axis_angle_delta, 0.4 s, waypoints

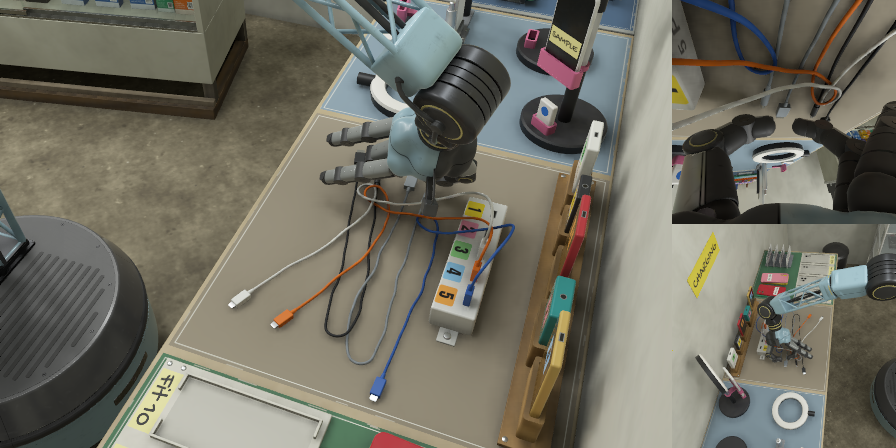R 879 141 30, -24 42 -87, -96 -25 15, 20, tips 0 -23 158, 30 124 157, 0 20 160, -30 123 158. Camera 1022 -598 721, -23 64 -73, 94 33 -1

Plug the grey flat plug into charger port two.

position: -0.4 1.2 -1.6; rotation: -0.04 0.08 1.00 0.5; thumb: 0.0 0.0 0.0; index: 0.0 0.0 0.1; middle: 0.0 0.0 0.0; ring: 0.0 0.2 -0.1
